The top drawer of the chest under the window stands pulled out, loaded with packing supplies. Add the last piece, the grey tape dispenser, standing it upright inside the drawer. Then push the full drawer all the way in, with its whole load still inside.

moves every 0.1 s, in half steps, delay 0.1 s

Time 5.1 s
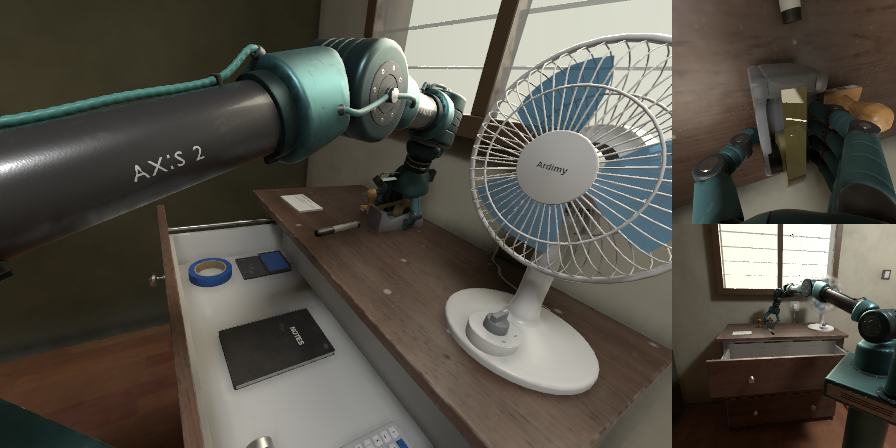C523 R549571440495595531454470584059t500460645i535536647m512537647r488538647l465538647

Rt500517497i500491499m500491499r500492499l500492499
Rt500528493i500485498m500486498r500487498l500487498
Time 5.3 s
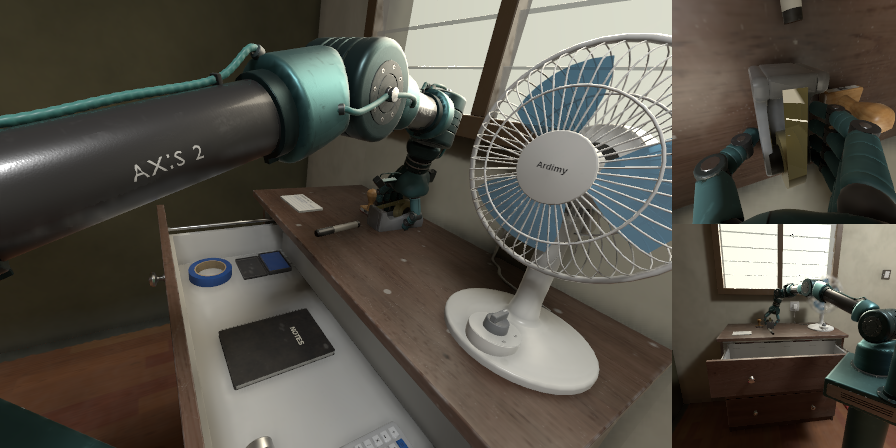C523 R549571440495595531454470584057t500461645i535535647m512536647r488537647l465537647

R500500500t500531490i500485497m500485497r500486497l500486497
R498490499t500532490i500483497m500484497r500485498l500485498
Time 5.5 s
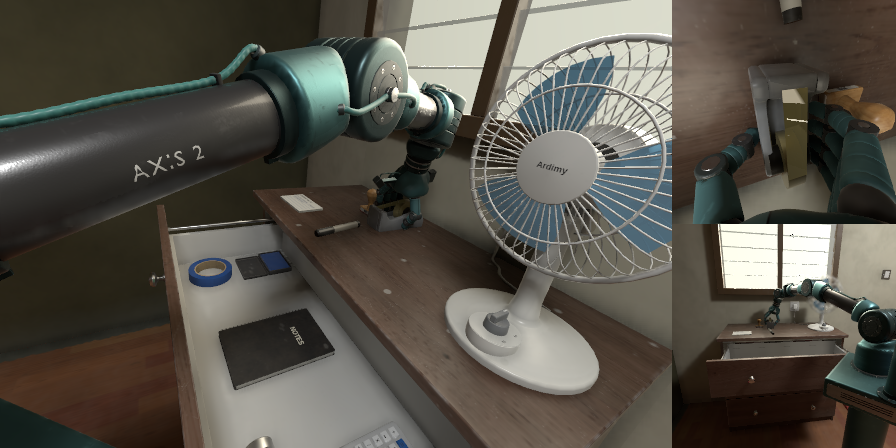C523 R549571440495595531454471584055t500462644i535534647m512535646r488536646l465536646

R496476495m500484497r500485498
R488454492
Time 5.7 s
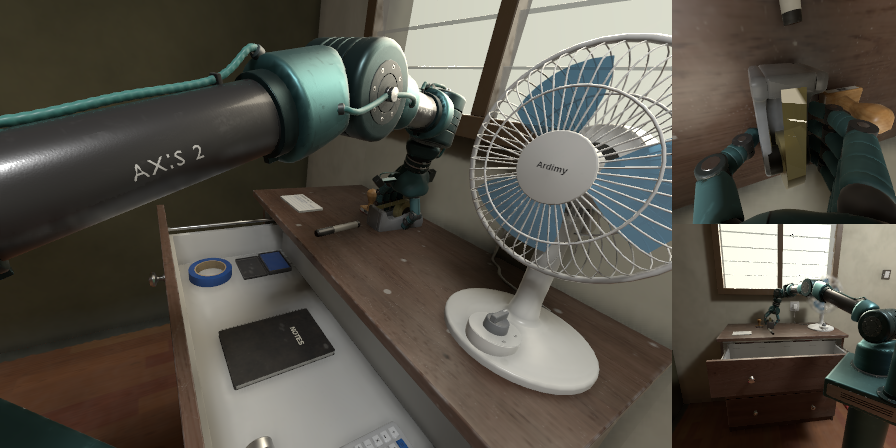C523 R549569440495595530454471584054t500462644i535534647m512534646r488535646l465535646

R482440491i500485497
R476432485
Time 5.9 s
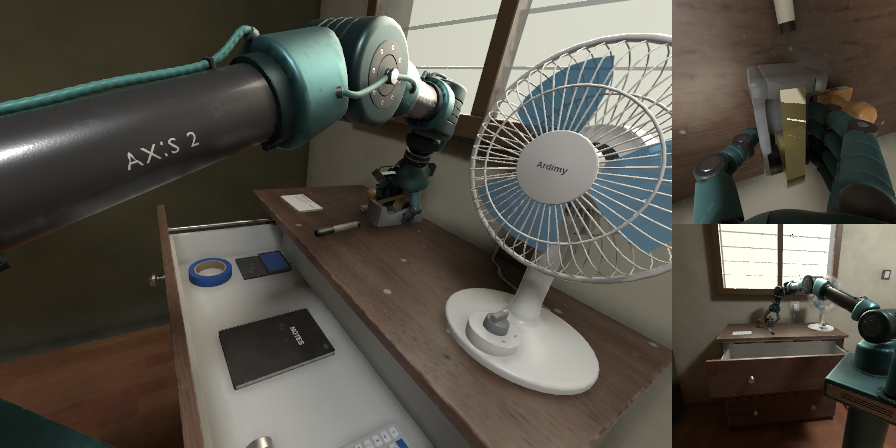C523 R547563439495595531454470584054t500462644i535533647m512534646r488535646l465535647

R473438482
R476452485
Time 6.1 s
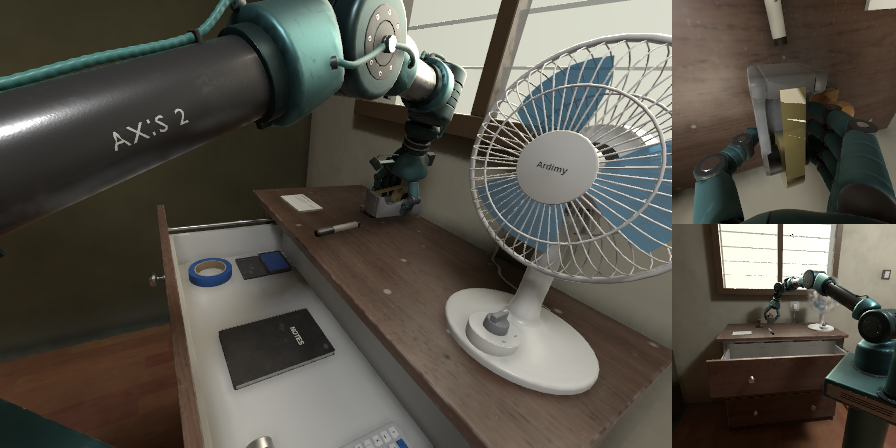C523 R544557437495595531454470584054t500462644i535533647m512534646r488535646l465535647

R483472489
R492484494
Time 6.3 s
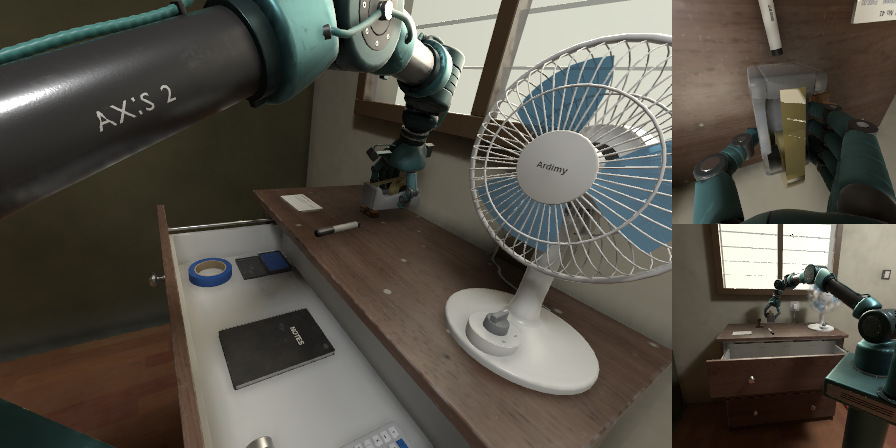C523 R542554436495595531454470584054t500462644i535533647m512534646r488535646l465535647

hold
hold
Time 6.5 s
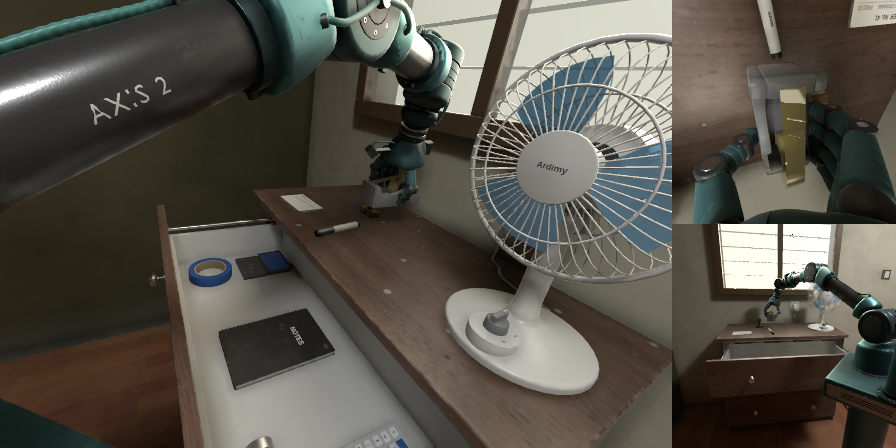C523 R542553436495595531454470584054t500462644i535533647m512534646r488535646l465535647

R488496496
R473496491
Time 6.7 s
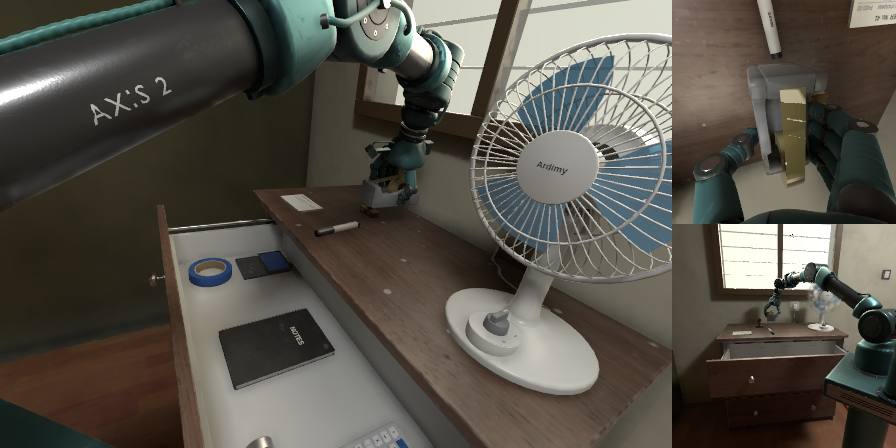C523 R542553436495595531454470584054t500462644i535533647m512534646r488535646l465535647

R452494484498498499500
R433496477
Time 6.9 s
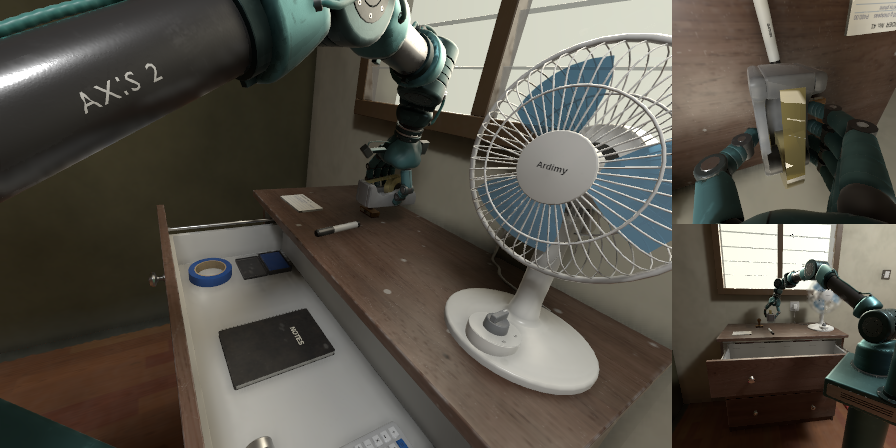C523 R536553434495595531454471584054t500462644i535533647m512534646r488535646l465535647

R416496471
R407496466
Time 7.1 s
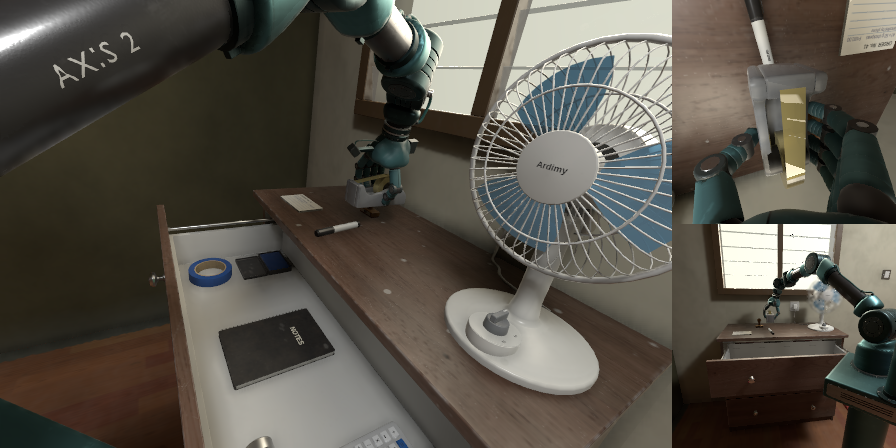C523 R527553431495595530453471584054t500462644i535533647m512534646r488535646l465535647

R401496465497500501500
R397496465
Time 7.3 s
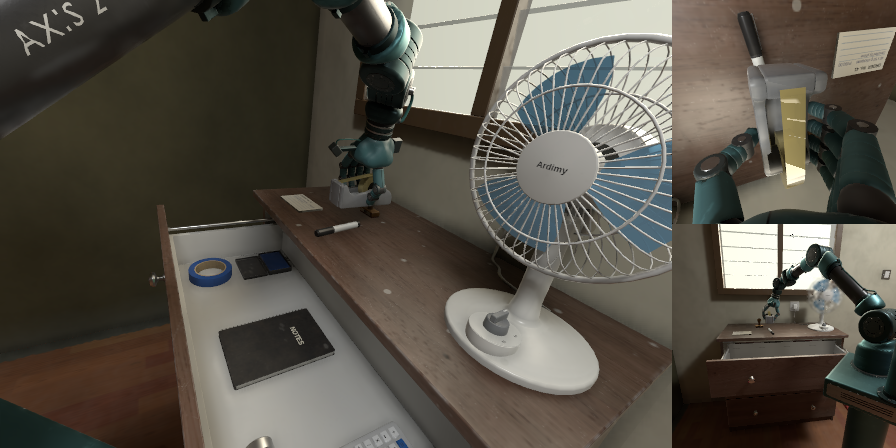C523 R519553428495595530454471584054t500462644i535533647m512534646r488535646l465535647

R399496464
R401494465
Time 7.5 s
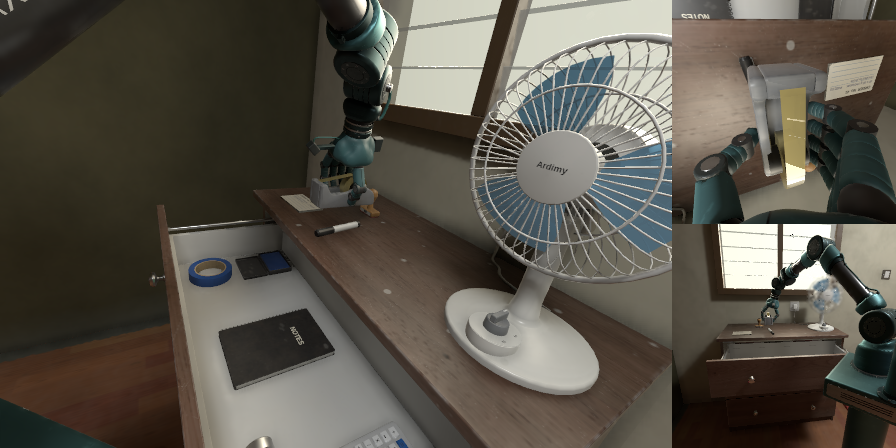C523 R508553425495595530454472584054t500462644i535533647m512534646r488535646l465535647

R399496464498498499500
R401496465
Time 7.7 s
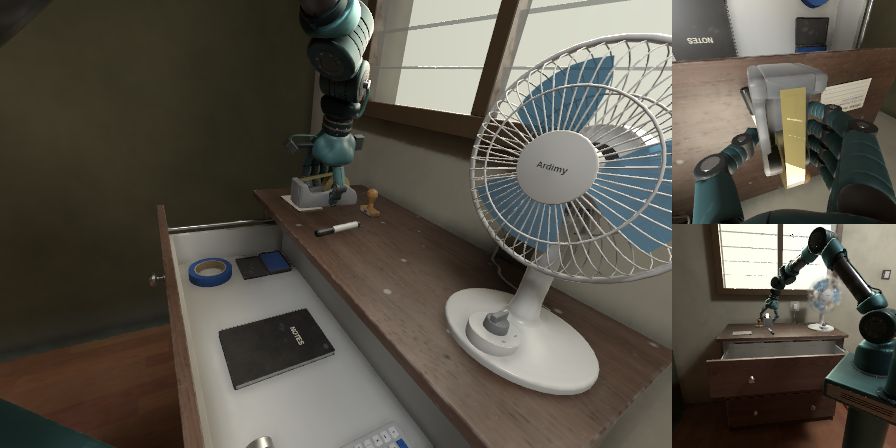C523 R494553420496595529453472584054t500462644i535533647m512534646r488534646l465535647

R401496465
R398498466497500501500
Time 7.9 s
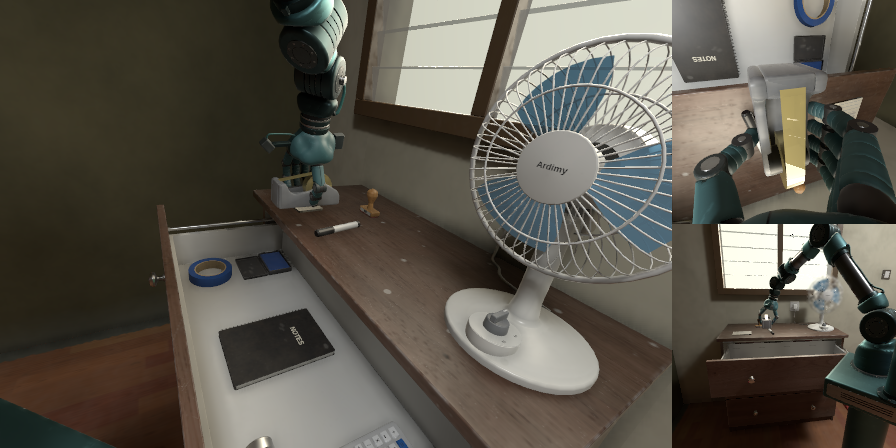C523 R484553416496596529453472584054t500462644i535533647m512534646r488535646l465535647

R400506467
R405516467497498501500
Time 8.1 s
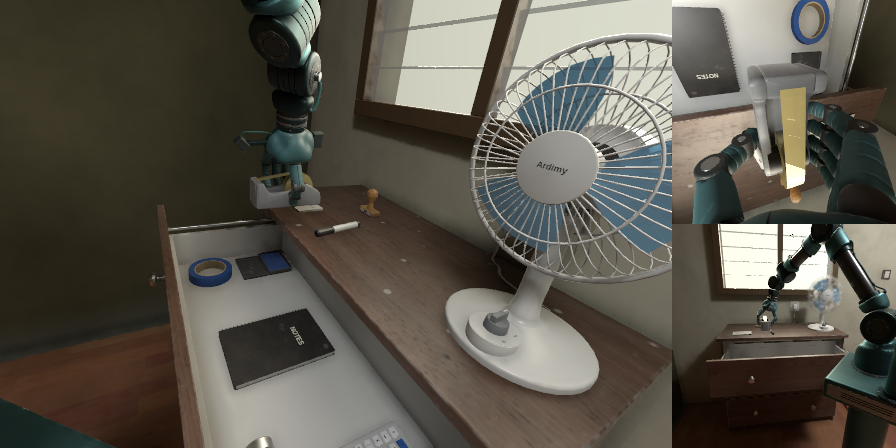C523 R475554414496596529453473584054t500462644i535533647m512534646r488534646l465535647

R416540471
R431564476
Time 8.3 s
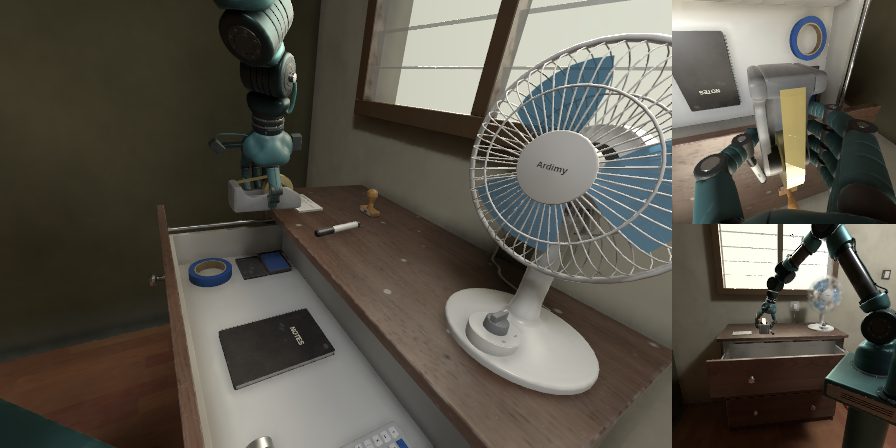C523 R465556410496596528452473584054t500462644i535533647m512534646r488535646l465535647

R456586484
R481596493
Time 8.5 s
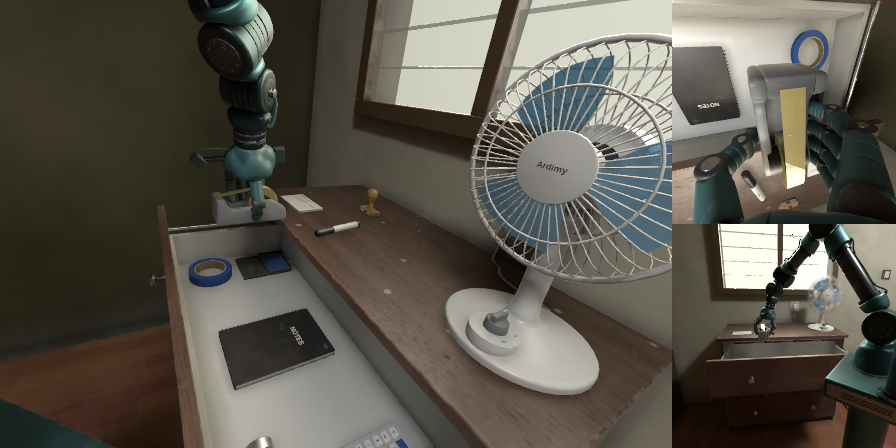C523 R458567408496596528452474584054t500462644i535533647m512534646r488535646l465535647

R493602496
R498600499
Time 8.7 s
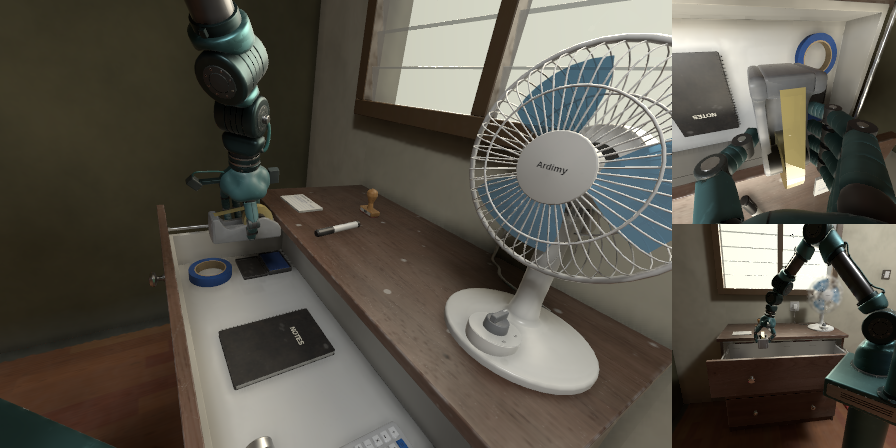C523 R457579408496596528452474584054t500462644i535533647m512534646r488534646l465535647

R501604498
R501602498
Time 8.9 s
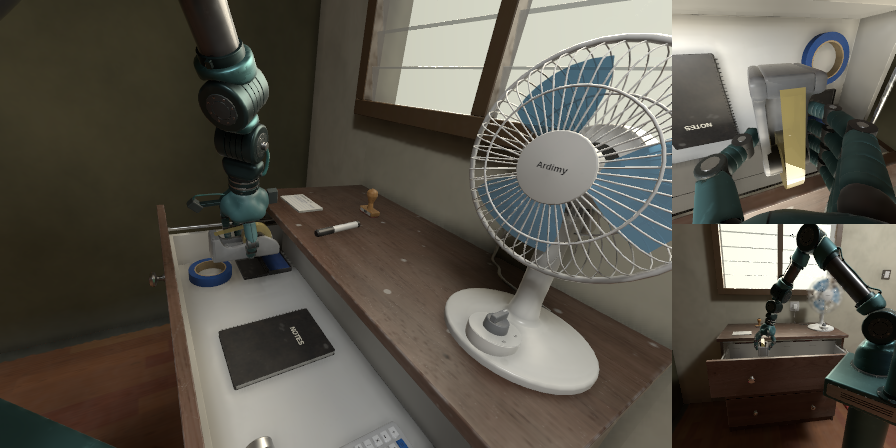C523 R457591408495596528452474584054t500462644i535533647m512534646r488534646l465535647

R500598500
R500592500
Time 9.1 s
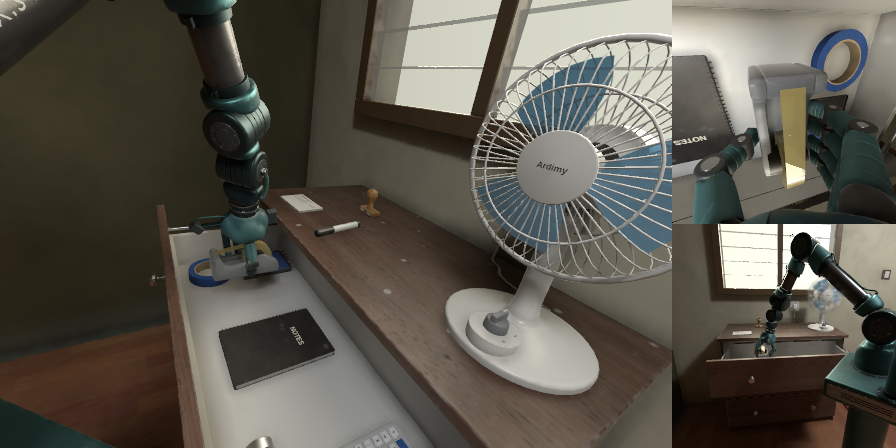C523 R457602408495596528452474584054t500462644i535533647m512534646r488534646l465535647

R501578498
R501560498
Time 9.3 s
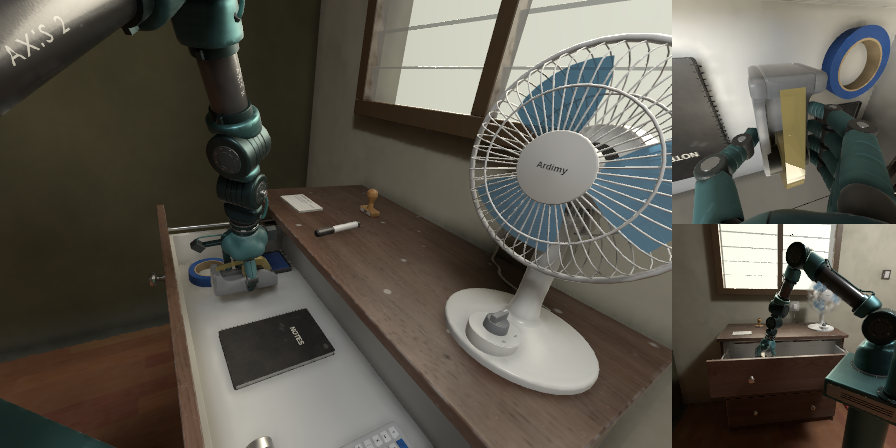C523 R457611407495596527452474584054t500462644i535533647m512534646r488534646l465535647

R500540500
R498530499
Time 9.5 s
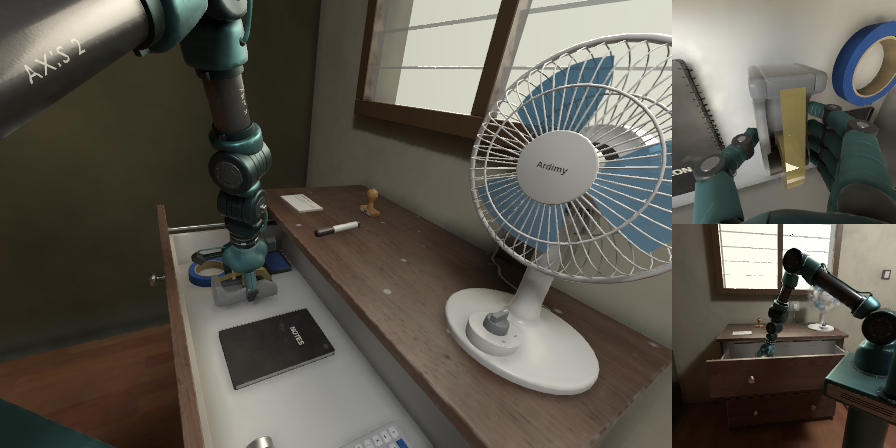C523 R457617407495596528452474584054t500462644i535533647m512534646r488534646l465535647

R500524500
R500518500
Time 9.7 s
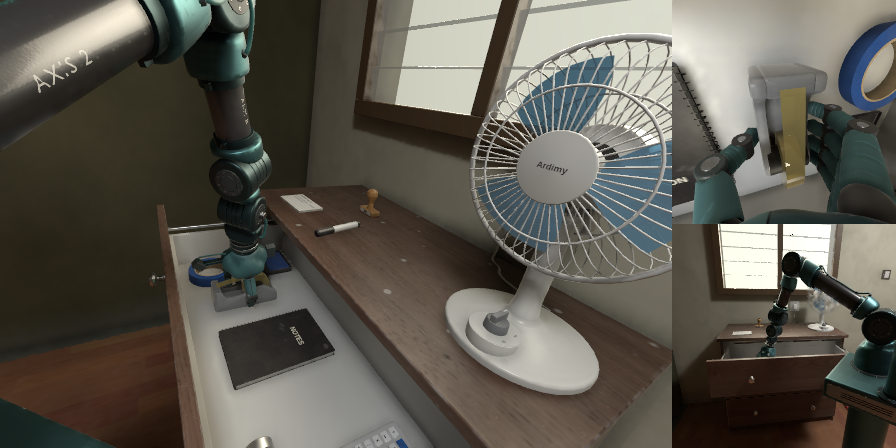C523 R457620408495596528452474584054t500462644i535533647m512534646r488534646l465535647

R501508498
hold
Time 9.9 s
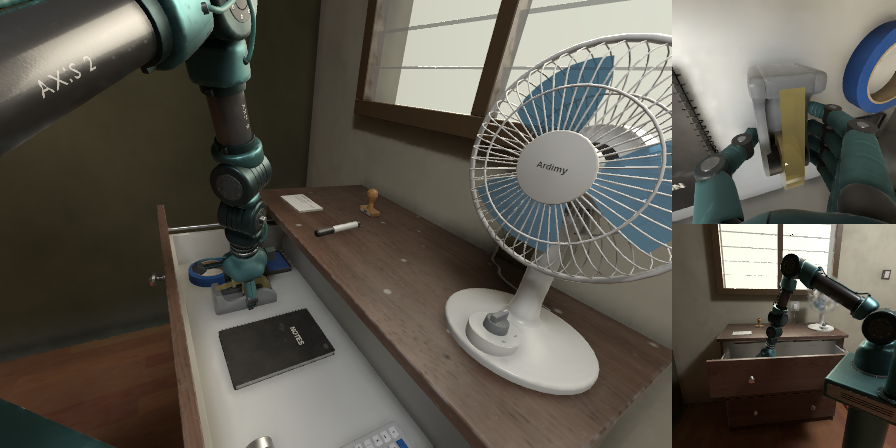C523 R457621407495596528452473584054t500461644i535533646m512534646r488534646l465535647

hold
hold
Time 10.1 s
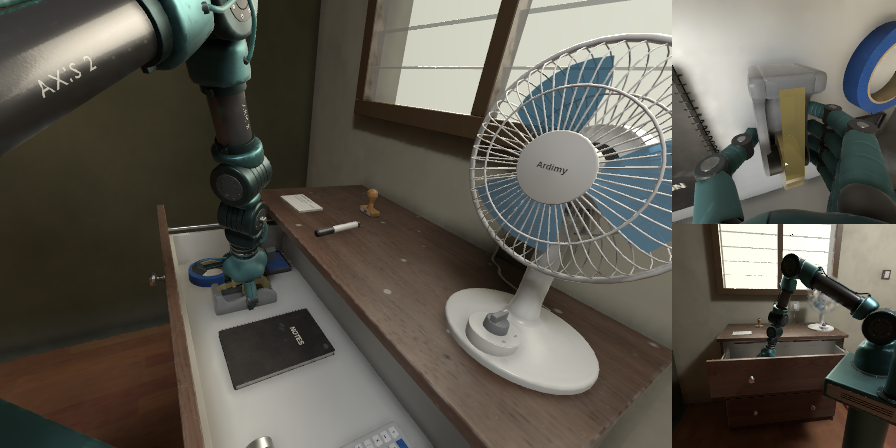C523 R457620407495596528452473584054t500461644i535533646m512534646r488534646l465535647

Rt500525494i500489498m500490498r500490498l500490498
R499498502t500509499i500496500m500496500r500497500l500497500
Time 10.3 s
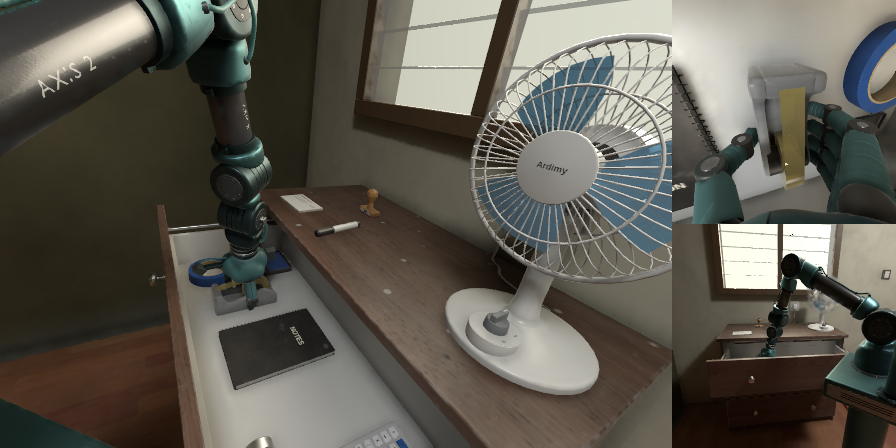C523 R457621407495596528452473584054t500461644i535533646m512534646r488534646l465535647

R499496502t500499500i500501500m500501500r500501500l500501500
R499494502
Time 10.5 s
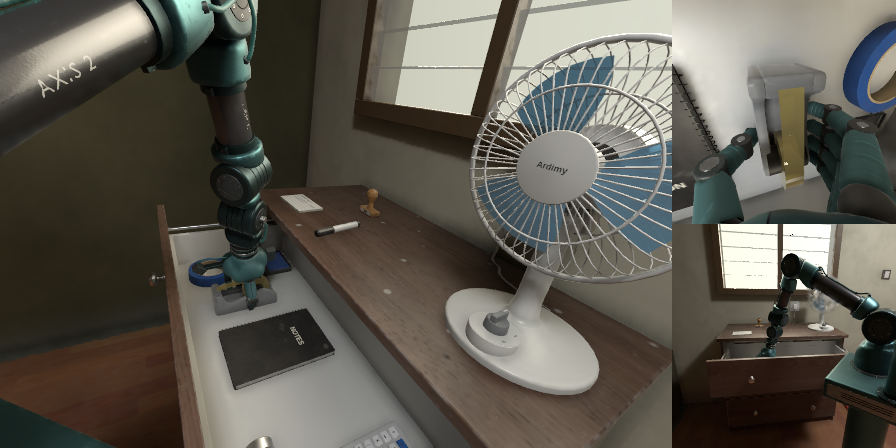C523 R457620407495596528452473584056t500460644i535533647m512534646r488534646l465535647

R499482502i500501500m500501500r500501500l500501500
R499468502t500501500i500502500m500502500r500502500l500502500
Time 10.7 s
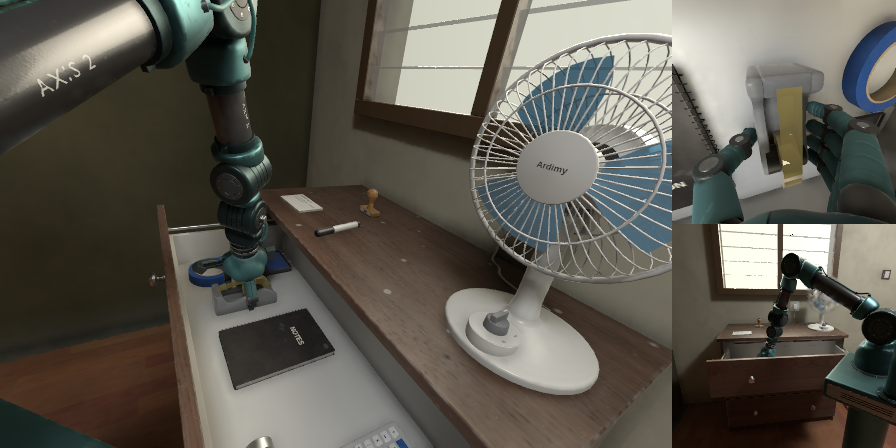C523 R457620407495596528452473584058t500458644i535534647m512535646r488535646l465536647

R498450499t500499500i500503500m500503500r500504500l500504500
R500432500t500495500i500509500m500508500r500508500l500507500
